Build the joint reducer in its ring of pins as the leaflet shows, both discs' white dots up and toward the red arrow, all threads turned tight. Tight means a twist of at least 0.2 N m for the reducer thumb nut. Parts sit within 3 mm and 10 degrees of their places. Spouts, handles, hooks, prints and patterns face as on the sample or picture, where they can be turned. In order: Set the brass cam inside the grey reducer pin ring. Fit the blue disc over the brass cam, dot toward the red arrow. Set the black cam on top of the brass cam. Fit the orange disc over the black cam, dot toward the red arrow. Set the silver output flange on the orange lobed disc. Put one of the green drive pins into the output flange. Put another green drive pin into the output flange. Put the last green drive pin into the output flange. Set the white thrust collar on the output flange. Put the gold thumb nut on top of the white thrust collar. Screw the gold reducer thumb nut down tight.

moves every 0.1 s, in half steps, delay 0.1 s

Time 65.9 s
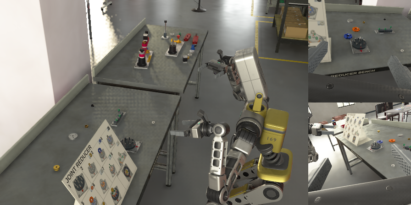C530 R579711698431507428428496569110e649771749 L529725579417529548552510585110e574775525

hold
R500496500 L500496500
R500486500e500486500 L500486500e500486500
R500474500e502474499 L500474500e501474502
R500462500e502462499 L500462500e501464502
R500454500e498454501 L500454500e499454498
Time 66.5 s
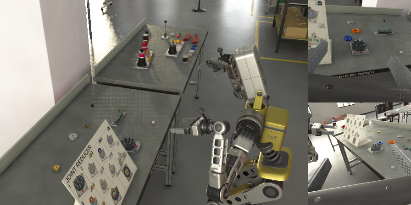C530 R579706698431507428428496569110e649767749 L529720579417529548552510585110e574772525

R500444500e495446504 L500444500e497442492
R500450500e497450503 L500450500e498448494
R500458500e500458500 L500458500e499458498
R500460500e500462500 L500462500e500462500
R500462500e500462500 L500462500e501464502
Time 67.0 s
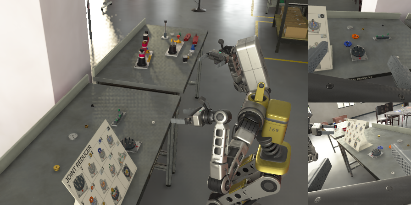C530 R579693698431507428428496569110e648754750 L529707579417529548552510585110e574759524

R500462500e502462499 L500462500e501462502
R500462500e502462499 L500462500e501462502
R500462500e502462499 L500462500e501462502
R500460500e500460500 L500460500e500460500
R500460500e500462500 L500460500e500460500
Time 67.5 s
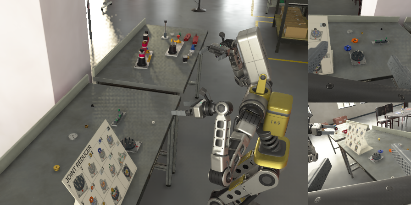C530 R579683698431507428428496569110e648744750 L529697579417529548552510585110e574748524

R500460500e500460500 L500460500e500460500
R500462500e500462500 L500462500e501462502
R500468500e503468497 L500468500e502470506
R500480500e505480496 L500480500e503484508
hold
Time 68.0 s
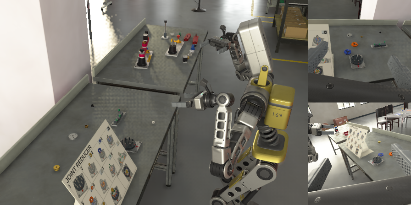C530 R579673698431507428428496569110e649733750 L529687579417529548552510585110e574738524

hold
hold
hold
hold
B500500499
R500500500 B501500494
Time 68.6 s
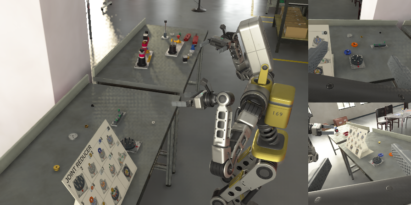C530 R579673698431507428428496569110e649732749 L529687579417529548552510585110e574737525

B501500489
B501500491
B505500496
B514500500
B526500500
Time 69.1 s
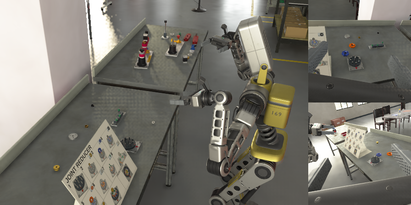C530 R580672700429507430430496571110e651732750 L527686582418529550554510583110e571737527

B538500500
B548500499
B556500499
B561500499
B564500499
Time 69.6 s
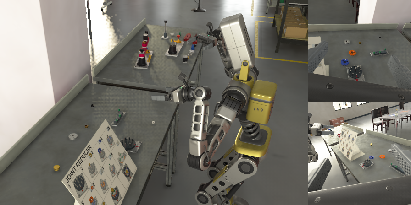C530 R558673711429507430430496571110e632732759 L505686593418529550554510583110e551737536

B564500498
B561500498
B556500499
B549500500
B539500500
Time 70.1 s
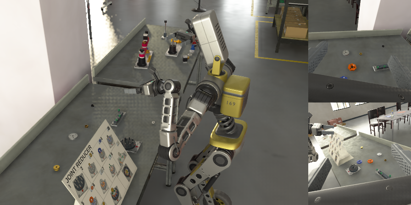C530 R528673725429507430430496571110e602732773 L474687607419529550555510583110e520737551

B528500499
B516500499
B505500501
B500500509
B501500520
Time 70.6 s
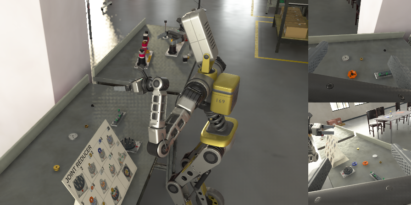C530 R518673730429507430430496571110e590732779 L465687612419529550555510583110e508737557

B504500532
B506500542
R497500499 L501500497 B507500552
B508500560
B509500567
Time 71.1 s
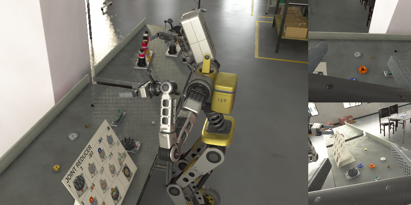C530 R506673720440507420420496560110e572732779 L471686595412529537542510590110e519737549

B510501572
B510501576
R500500498 B509501578
B509501578
B509500575
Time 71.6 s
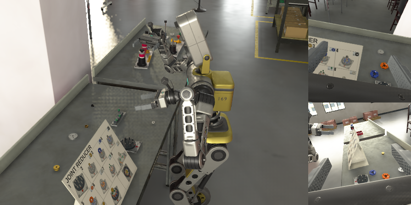C530 R485673697465507407406496535110e533732773 L487686567405529511515510598110e546737537

B509500571
L500500500 B508501566
B508501559
B506500551
B505500541
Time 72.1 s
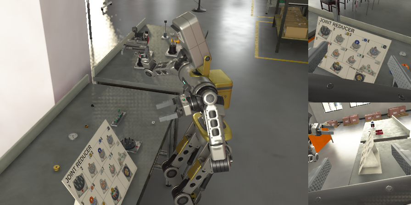C530 R474673672489507401401496510110e500732757 L507687547405529487490510599110e573737533

L499500502 B504500530
R501500503 L497500501 B502500519
hold
hold
hold
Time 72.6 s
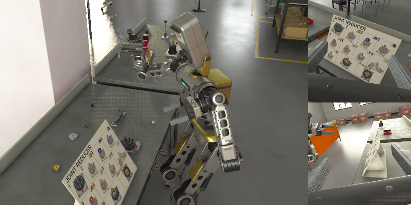C530 R472673665497507400400496502110e488732749 L515687543407529479482510598110e584737533

hold
hold
hold
E493508
E475531
E453558
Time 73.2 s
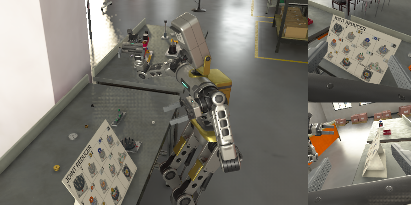C530 R472673665497507400400496503110e488732750 L515686543407529479482510598110e584737533

E439575
E443571
E462547
hold
hold
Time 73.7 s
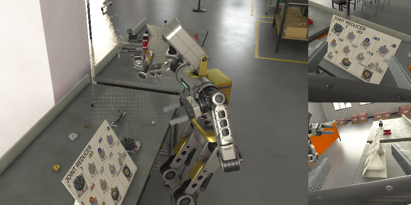C530 R472673665497507400400496503110e488732750 L515686543407529479482510598110e584737533

hold
hold
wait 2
R490512499504506500500
R478528499508514499500
R464544499512522498500
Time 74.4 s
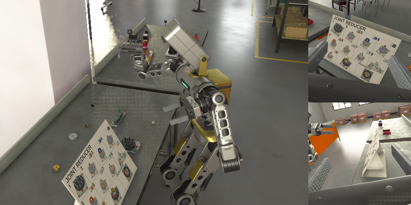C530 R471674665495508400400496504110e489732750 L515686543407529479482510598110e584737533

R454554498516528498500
R450562496519530496500
R448564498521532495500
R446564497521532493500
R446564499519532492500
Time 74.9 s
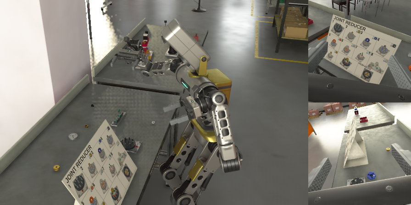C530 R459688664471524407404497529110e495730757 L515686543407529479482510598110e584737533

R446566499517534492500
R446566497517534490500
R446564497518532488500
R444564499516532488500
R444564499516534488500
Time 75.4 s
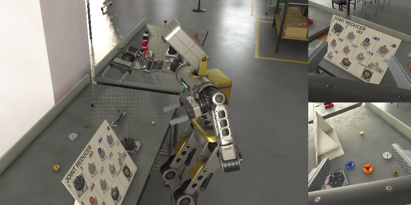C530 R444706663449542425417497556110e493727757 L515686543407529479482510598110e584737533

R446566499516534486500
R446566499514532486500
R450562500512530485500
R470538500507520491500
hold
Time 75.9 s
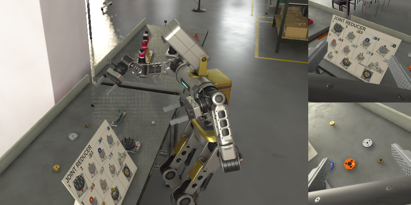C530 R429724663436558450437498578110e486731747 L515686543407529479482510598110e584737533

hold
hold
R492514499502504496460
R482532500505510493460
R472550499505518489460
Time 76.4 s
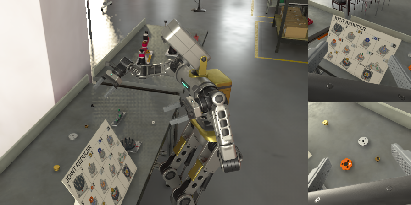C530 R427726663435561454441498581098e485732745 L515686543407529479482510598110e584737533

R466562498508524487467
R462570499508528485500
R460574501508530483500
R460576501506530483500
R458576501506530483500
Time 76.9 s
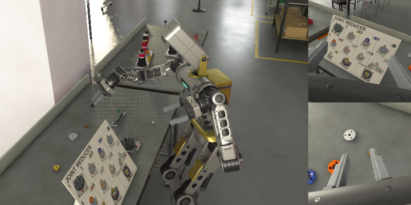C530 R418744663436572473460499592037e481737735 L515686543407529479482510598110e584737533

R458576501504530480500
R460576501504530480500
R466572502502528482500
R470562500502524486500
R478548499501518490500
